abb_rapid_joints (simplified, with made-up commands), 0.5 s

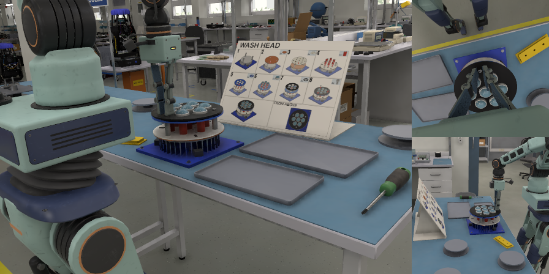R joints -84 52 -87 141 66 60 129, 320 68 139, 0 0 -100, -4 100 0, 15. Torso joints 439. Base. Camera -334 -738 371, 67 68 -30, 70 -71 -6
MoveAbsJ [-84.1,52.1,-86.7,140.8,65.8,59.7,128.5], v10, fine, tool0;
g_MoveTo 15.1;
Set_torso [438.9];
Set_base [0.0,0.0,0.0];

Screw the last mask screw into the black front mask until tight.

MoveAbsJ [-82.5,40.7,-81.2,140.7,58.0,49.5,79.3], v100, fine, tool0;
Set_torso [439.9];
Set_base [-0.1,0.0,0.0];
